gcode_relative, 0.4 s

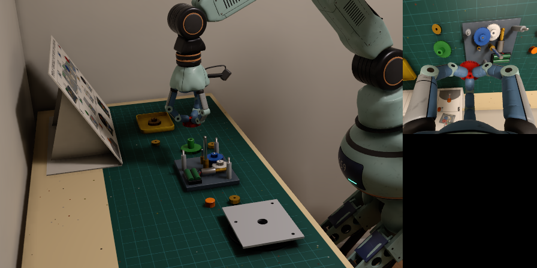R 527 90 120, -1 0 -100, 56 83 -1, 10, tips 0 -13 131, 11 6 131, -11 6 131. Base. Camera 779 1306 621, -20 -90 -40, -97 23 -3

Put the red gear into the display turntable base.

G91 G1 X-15.2 Y22.2 Z-46.3 A0.0 B0.0 C5.2 S0.0
